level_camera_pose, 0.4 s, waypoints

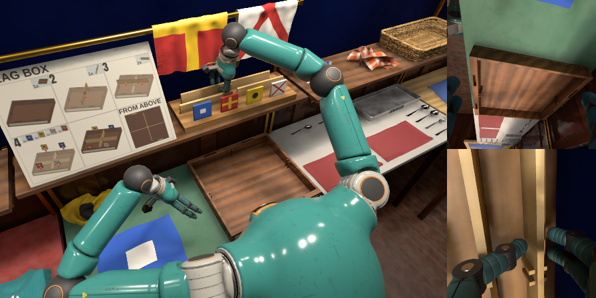R -4 577 871, -17 95 28, -43 -32 84, 21, tips 0 -2 144, 12 36 147, -12 36 147. L -122 770 533, 36 86 36, -65 -5 76, 126, tips 0 75 145, 12 -74 147, -12 -74 147. Base. Camera 1795, 1 71 70, 100 -2 0
R499644468483595528457468584021t500500500i500500500m500500500 L470693383536586536435495576126t500500500i500500500m500500500 B500500500

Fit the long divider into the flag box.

R499645468484595527457468584026t500495500
